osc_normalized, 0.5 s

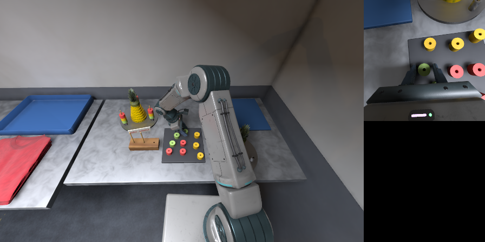R 530 154 35, 0 -51 -86, -100 0 0, 44. Base. Camera 2 153 716, 66 3 -75, 4 -100 0

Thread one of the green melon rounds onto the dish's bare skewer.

[0.001, 0.000, -0.006, 0.000, 0.000, 0.000, 0.55, 0.000, 0.000, 0.000]
